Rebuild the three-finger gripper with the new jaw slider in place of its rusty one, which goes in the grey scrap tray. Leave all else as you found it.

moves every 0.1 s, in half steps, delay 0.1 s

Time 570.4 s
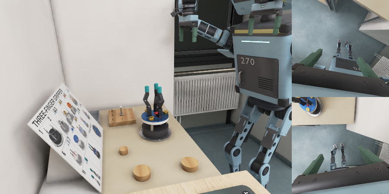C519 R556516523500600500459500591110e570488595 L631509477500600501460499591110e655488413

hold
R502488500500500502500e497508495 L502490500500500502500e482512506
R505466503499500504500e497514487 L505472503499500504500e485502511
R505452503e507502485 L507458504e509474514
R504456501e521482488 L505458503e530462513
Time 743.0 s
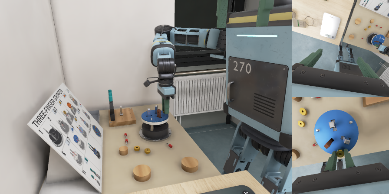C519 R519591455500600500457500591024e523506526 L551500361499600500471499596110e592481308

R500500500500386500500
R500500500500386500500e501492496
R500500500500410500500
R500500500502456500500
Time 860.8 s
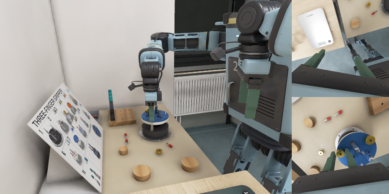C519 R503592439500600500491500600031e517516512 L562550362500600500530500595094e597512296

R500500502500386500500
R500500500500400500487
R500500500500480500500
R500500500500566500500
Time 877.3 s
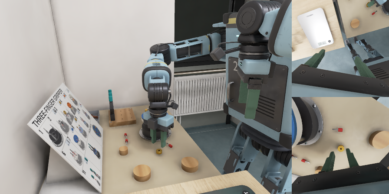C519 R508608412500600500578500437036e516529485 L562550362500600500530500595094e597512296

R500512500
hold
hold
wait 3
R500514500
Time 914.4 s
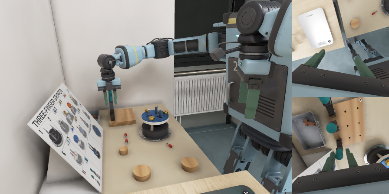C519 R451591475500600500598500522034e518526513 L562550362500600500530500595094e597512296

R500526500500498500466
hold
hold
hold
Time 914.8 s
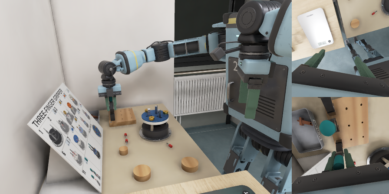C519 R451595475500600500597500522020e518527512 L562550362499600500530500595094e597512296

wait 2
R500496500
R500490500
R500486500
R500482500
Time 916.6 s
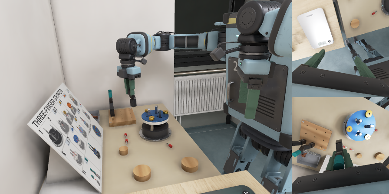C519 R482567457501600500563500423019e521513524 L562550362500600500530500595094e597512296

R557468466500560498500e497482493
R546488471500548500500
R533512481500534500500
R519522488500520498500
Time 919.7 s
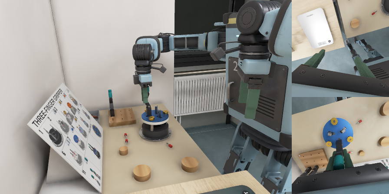C519 R496575449501600500522500402019e520517523 L562550362500600500530500595094e597512296

hold
R500500500
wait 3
R500500500500500500515
hold
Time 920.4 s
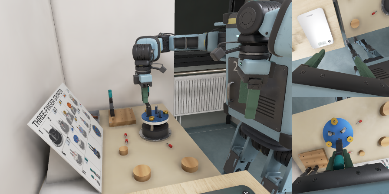C519 R496575449501600500522500402029e520517523 L562550362500600500530500595094e597512296

hold
hold
R500496500
R500482500
R500460500
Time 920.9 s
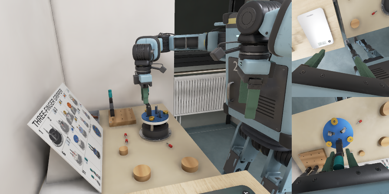C519 R496575449501600500522500402034e520517523 L562550362500600500530500595094e597512296

R498430500498502500500
R488412491496510499500
R467420474492526498500
R451446462489544493504
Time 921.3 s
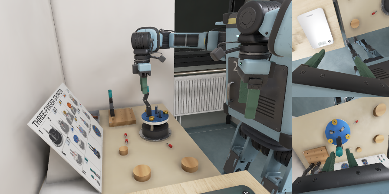C519 R494559448501600498516498401034e520510521 L562550362499600500530500595094e597512296

R439478460484558490500
R439516470480570487500
R446560492477580483500
R455594510478584479500
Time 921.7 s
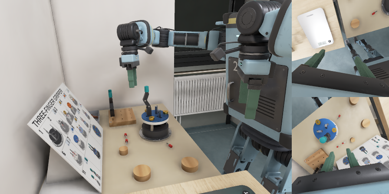C519 R481557440505599484470486406038e518514516 L562551362500600500530500595094e597512296

R464614523479582475500e515558534
R471618528480578473500
R475618529482574471500
R477614528484568470500
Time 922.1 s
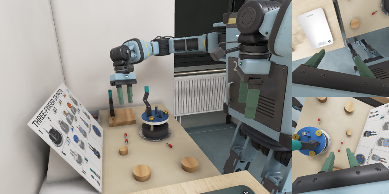C519 R474581445509593465419486443038e521527522 L562550362499600500530500595094e597512296

R481604522487554475500
R486592517490538481500
R494578509494520488500
R497560505499510496500
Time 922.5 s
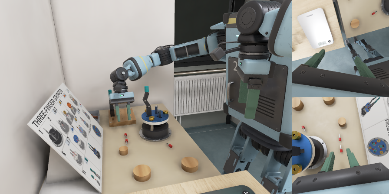C519 R470603449510588453403499476038e523538522 L562550362500600500530500595094e597512296

R500540500
R500524500500500500500
hold
hold
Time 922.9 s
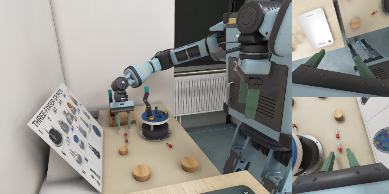C519 R470611450511587453402500478038e524540520 L562550362499600500530500595094e597512296

hold
hold
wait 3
R501508494500502500500
R505518487
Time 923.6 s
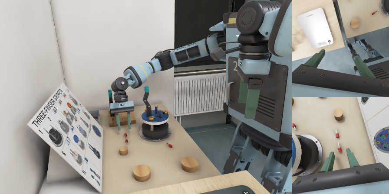C519 R470611449510587453402500479038e524541520 L562550362500600500530500595094e597512296

R506524483500504500500
R504522482498504500500
R502518490
R501514496
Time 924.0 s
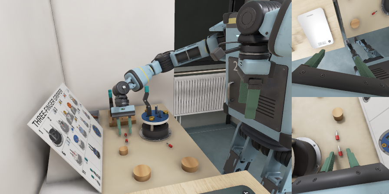C519 R471615446510587452402500481038e524543518 L562550362500600500530500595094e597512296

R500508500
R502508500
hold
hold
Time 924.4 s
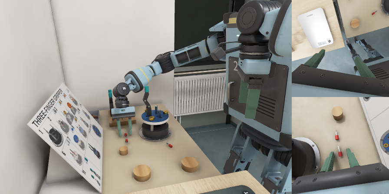C519 R471616446509587451402500481038e524544517 L562550362500600500530500595094e597512296

hold
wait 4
Re495492497
R502508498e491480496
Re489476495
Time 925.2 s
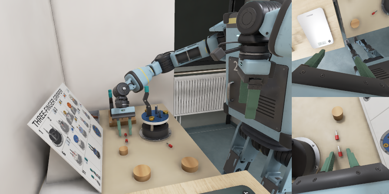C519 R471616446509587451402500481038e523541517 L562550362500600500530500595094e597512296

Re489476493
Re490474491
Re490474490
Re491476488
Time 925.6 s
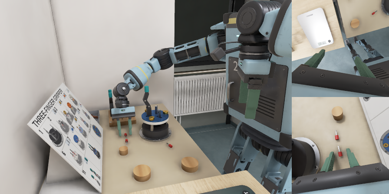C519 R471616446509587451402500481038e521535516 L562550362499600500530500595094e597512296

Re489476487
Re491478488
hold
hold
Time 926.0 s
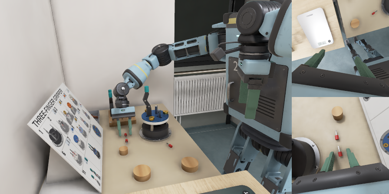C519 R471616446509587452402500481038e519531514 L562550362500600500530500595094e597512296

hold
hold
R503508497e494490488
Re492478482
Re490476479
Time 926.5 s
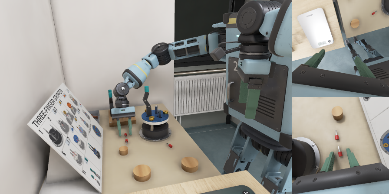C519 R471616446509587452402500481038e518528513 L562550362499600500530500595094e597512296

Re491476477
Re491478477
Re493480476
Re494480474
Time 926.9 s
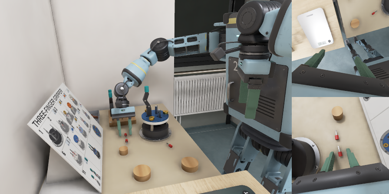C519 R471616446509587452402500481038e517524510 L562550362500600500530500595094e597512296

R503508495e494482474
Re494484474
hold
hold
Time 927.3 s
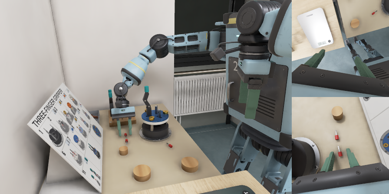C519 R471616446509587452402500481038e515519505 L562550362500600500530500595094e597512296

hold
R505506495498498498500
R507506495498496498462
hold
hold
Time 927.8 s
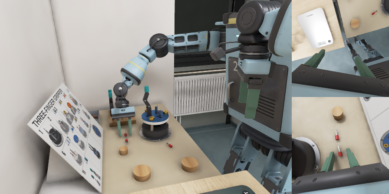C519 R470616446510587452402500480025e515519504 L562550362500600500530500595094e597512296

hold
hold
hold
R504504501
R504492501e502498511
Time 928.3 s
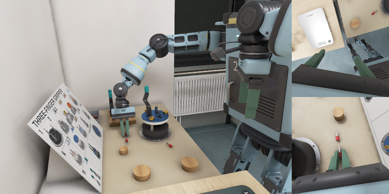C519 R471616446510587452402500480011e515519504 L562550362499600500530500595094e597512296

R504472501e503488521
R503434503501500496500e507468532
R509406506502498492500e511456543
R526398520503498488500e517458561
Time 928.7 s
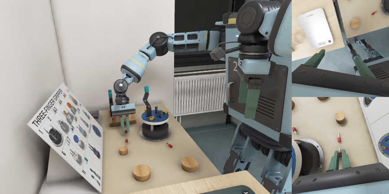C519 R472610446512587452402502479011e516515509 L562550362499600500530500595094e597512296

R545404537502500484500e527470580
R564418554502500484500e539482597
R578438565504498484500e546486597
R578458563503498486500e544490584
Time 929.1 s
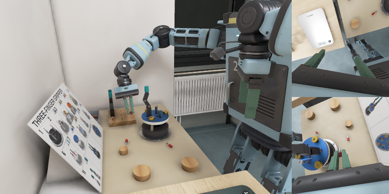C519 R481589453520586453403511479011e522508525 L562550362499600500530500595094e597512296

R564464552501500488500e542498569
R549476538500500490500e534504549
R536488523502498492500
R525512499
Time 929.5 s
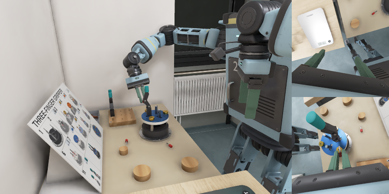C519 R495581465527585455404519479011e531507541 L562550362499600500530500595094e597512296

R516536483
R508536481
R505524487
hold
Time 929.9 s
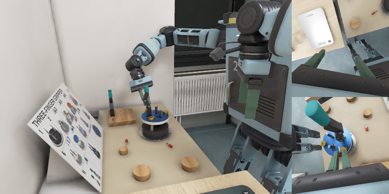C519 R498586463529585456405521479011e531509540 L562550362500600500530500595094e597512296

R502504498
hold
hold
hold
hold
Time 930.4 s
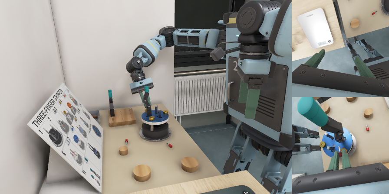C519 R499587462529585456405521479011e530509540 L562550362500600500530500595094e597512296

hold
R498500498
R497502495
R495502493
R494502492
R494502490
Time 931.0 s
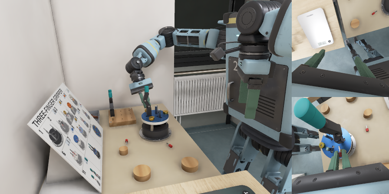C519 R498587461529585456405521479011e530509539 L562550362500600500530500595094e597512296

R496502491
R498502491
R500502492
R502500492
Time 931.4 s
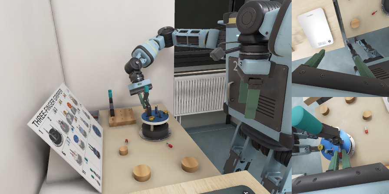C519 R497588459529585456405521479011e528509537 L562550362500600500530500595094e597512296

R501500494
R501500494
R501500494
R501500494
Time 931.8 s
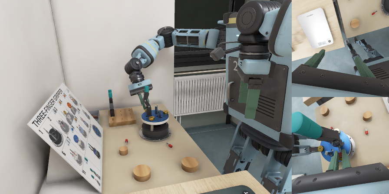C519 R498587458529585456405521479011e528509536 L562550362500600500530500595094e597512296

R502500492
R502502490
R502502490
R502500492
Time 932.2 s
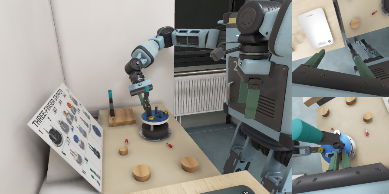C519 R498587456529585456405521479011e527509535 L562550362500600500530500595094e597512296

hold
hold
hold
hold
R500500500500500500515
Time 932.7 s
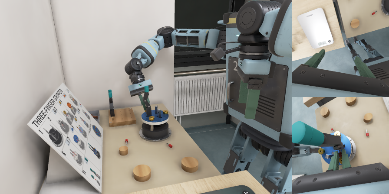C519 R498588455529585456405521479011e527509535 L562550362500600500530500595094e597512296

R500500500500500500507
hold
hold
hold
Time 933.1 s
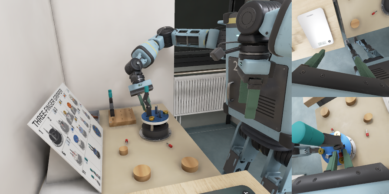C519 R498587455529585456405521479018e527509535 L562550362500600500530500595094e597512296

hold
R499502506
R497502514
R496502516500500500491
R498502510
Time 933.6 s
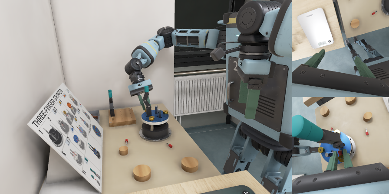C519 R498588457529585456405521479018e528509536 L562550362500600500530500595094e597512296

hold
hold
R501500496
R502500492
